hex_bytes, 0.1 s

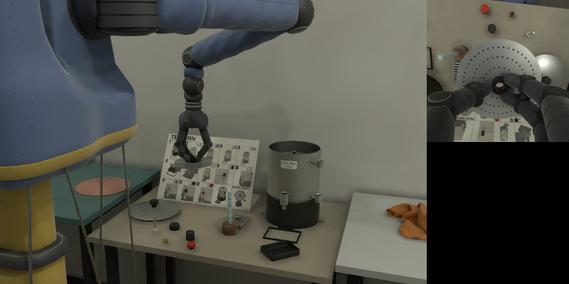R -77 502 1700, -1 100 0, -95 -1 32, 13, tips 0 -19 176, 15 19 178, -15 15 177. Base. Camera 779, 0 26 97, 100 1 0

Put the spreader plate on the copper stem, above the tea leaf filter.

7807177937FF7F380EFFE800800800800800800800800800800800800
